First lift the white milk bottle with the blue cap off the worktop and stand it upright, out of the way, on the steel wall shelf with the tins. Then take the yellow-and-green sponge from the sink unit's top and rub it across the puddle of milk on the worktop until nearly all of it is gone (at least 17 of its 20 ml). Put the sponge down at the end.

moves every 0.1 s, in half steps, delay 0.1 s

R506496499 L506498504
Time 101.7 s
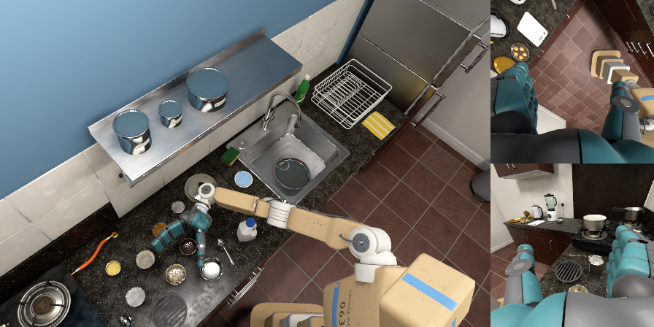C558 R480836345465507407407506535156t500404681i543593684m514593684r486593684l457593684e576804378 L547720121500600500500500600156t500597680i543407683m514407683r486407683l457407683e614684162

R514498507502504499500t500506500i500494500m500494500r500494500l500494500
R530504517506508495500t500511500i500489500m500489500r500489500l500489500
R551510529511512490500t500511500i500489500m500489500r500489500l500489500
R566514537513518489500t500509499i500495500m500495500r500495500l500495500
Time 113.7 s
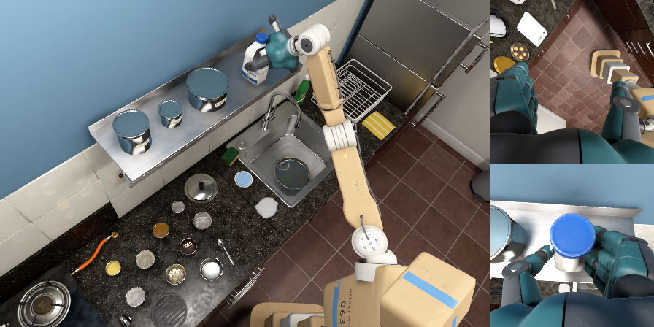C558 R540715487452576544567500574063t500450680i543539683m514539683r486539683l457539683e611725417 L548720122501600500500500600156t500597680i543407683m514407683r486407683l457407683e613684163

Rt500499500i500501500m500501500r500501500l500501500
Rt500499500i500501500m500502500r500502500l500501500
Rt500499500i500502500m500502500r500502500l500502500
Rt500498500i500503500m500503500r500503500l500503500
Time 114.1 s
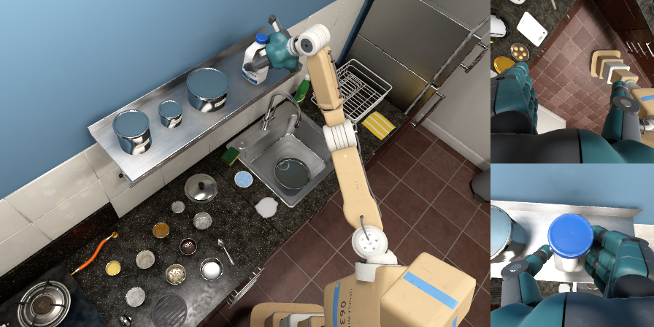C558 R540715487452576544567499574067t500448680i543541684m514541684r486541684l457541684e611725417 L547720122501600500500500600156t500597680i543407683m514407683r486407683l457407683e613684163

Rt500493500i500510500m500510500r500512500l500510500
Rt500486500i500516500m500516500r500516500l500516500
Rt500480500i500519500m500519500r500519500l500519500
Rt500487500r500514500
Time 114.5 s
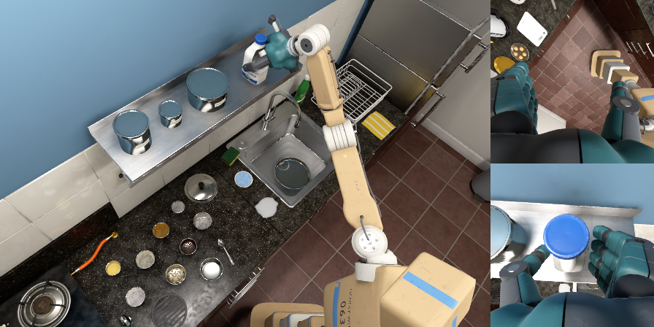C558 R540715487452576544567500574087t500440680i543552684m514552684r486552684l457552684e611725417 L547720122501600500500500600156t500597680i543407683m514407683r486407683l457407683e613684163

Rt500495500
Rt500501500
hold
Rt500502500i500501500m500501500l500501500
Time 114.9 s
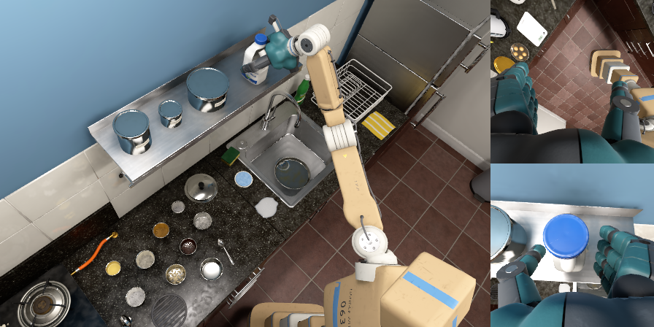C558 R540715487452576544567500574105t500432681i543562684m514562684r486562684l457562684e611725417 L547720122501600500500500600156t500597680i543407683m514407683r486407683l457407683e613684163

hold
R505496497
hold
R505496496
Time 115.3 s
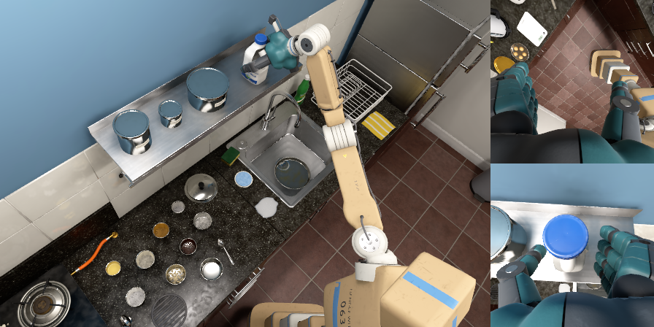C558 R540715487452576544567500574104t500433680i543563684m514563684r486563684l457563684e610725417 L547720122501600500500500600156t500597680i543407683m514407683r486407683l457407683e613684163

hold
hold
R506488495503500501500
R512472492504500505500
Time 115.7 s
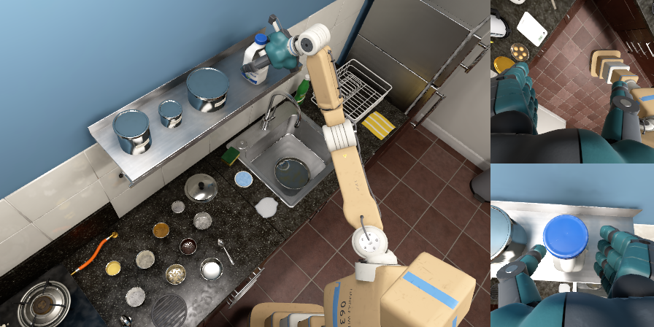C558 R540715487452576544567500574104t500433680i543563684m514563684r486563684l457563684e610725417 L547720122501600500500500600156t500597680i543407683m514407683r486407683l457407683e613684163

R520452491508500507500
R528430489513500509500
R533414486517502512500
R534402484518502514500
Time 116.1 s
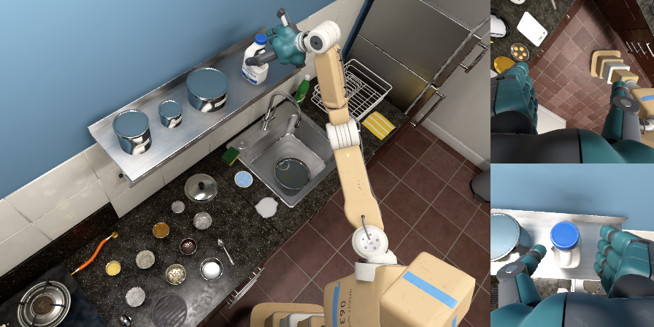C558 R544703486448569550568497574104t500433680i543563684m514563684r486563684l457563684e612723417 L547720122501600500500500600156t500597680i543407683m514407683r486407683l457407683e613684163

R524404475518500514500
R499416456517500512500
R472434438518500509500
R450462424516500506500
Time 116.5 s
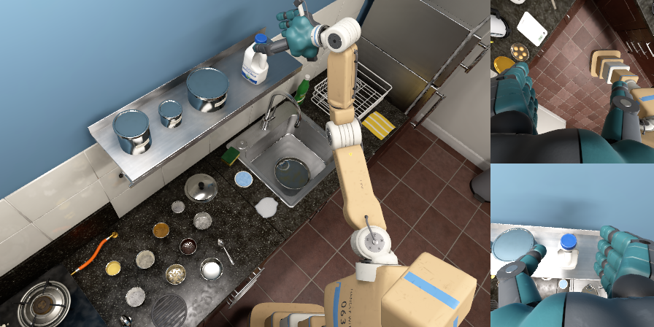C558 R546683479442557558568494573104t500433680i543563684m514563684r486563684l457563684e611719416 L548720122501600500500500600156t500597680i543407683m514407683r486407683l457407683e613684163

R436484417515498504500
R433496417513498505500
R436504413513498505500
R443514412513496505500
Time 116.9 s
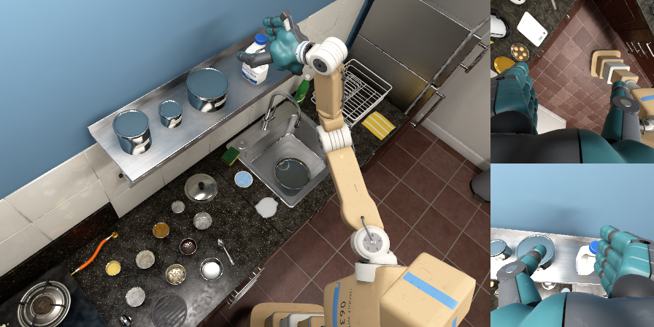C558 R532680462441548565569488572104t500433680i543563684m514563684r486563684l457563684e604723415 L547720122501600500500500600156t500597680i543407683m514407683r486407683l457407683e613684163

R449528411513496505500
R459542413512496503500
R468556415510496502500
R480568421507494501500
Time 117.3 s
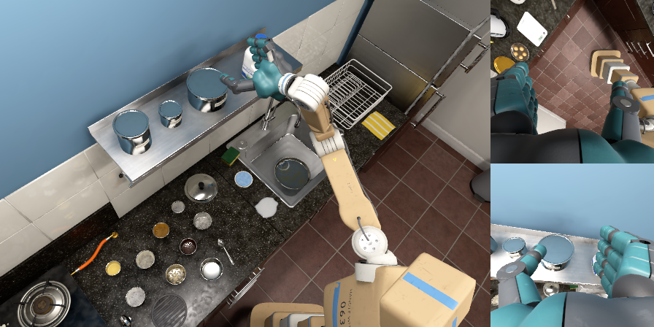C558 R521687443439539569568482571104t500433680i543563684m514563684r486563684l457563684e601730416 L547720122501600500500500600156t500597680i543407683m514407683r486407683l457407683e613684163

R489576426507494501500
R498582430506494499500
R502584435506494499500
R506588437506494499500
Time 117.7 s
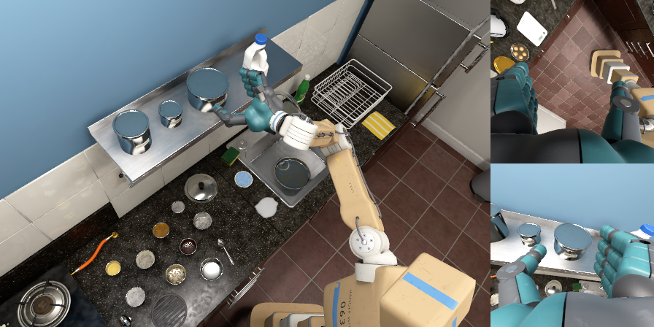C558 R518703427436533570567478571104t500433680i543563684m514563684r486563684l457563684e609734419 L548720122501600500500500600156t500597680i543407683m514407683r486407683l457407683e613684163

R508590443504492498500
R510586447504494498500
R512576452504494498500
R510566460504496498500
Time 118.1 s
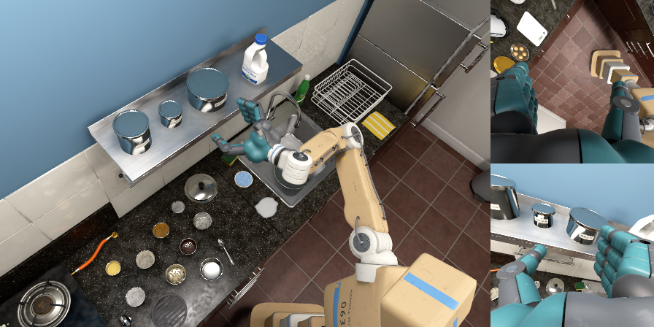C558 R519722414434528569565475572104t500433680i543563684m514563684r486563684l457563684e618734421 L548720121501600500500500600156t500597680i543407683m514407683r486407683l457407683e613684163

R509546473
R506524488499498498500
hold
R509498505
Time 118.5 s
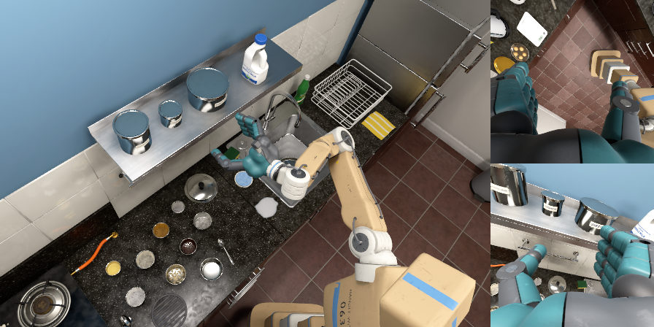C558 R519730409433527569563473573104t500433680i543563684m514563684r486563684l457563684e614742421 L547720122501600500500500600156t500597680i543407683m514407683r486407683l457407683e613684163

hold
hold
hold
hold
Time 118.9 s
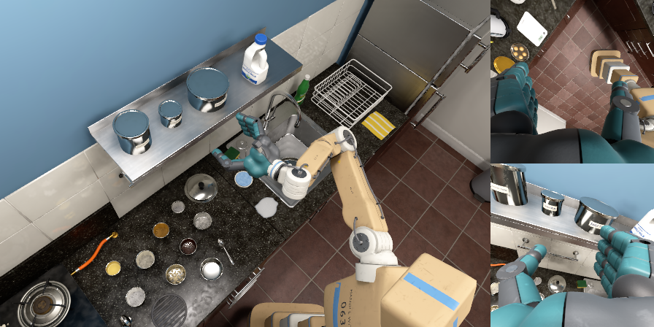C558 R520730409433528569563473573104t500433680i543563684m514563684r486563684l457563684e615741421 L548720121501600500500500600156t500597680i543407683m514407683r486407683l457407683e613684163

R507498505
R510498506
hold
hold
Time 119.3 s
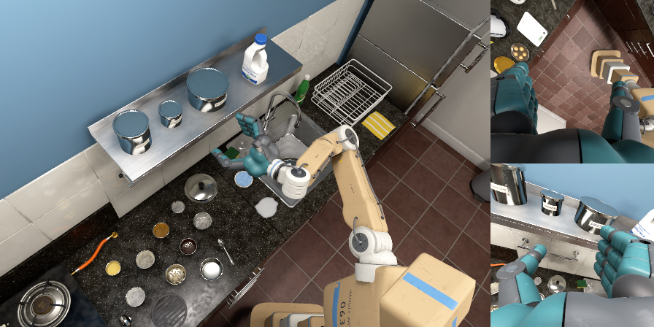C558 R520730409433528569563473573104t500433680i543563684m514563684r486563684l457563684e617739421 L547720122501600500500500600156t500597680i543407683m514407683r486407683l457407683e613684163

hold
hold
R504502505 L503502501
R506514504e491530500 L505514502e490518503
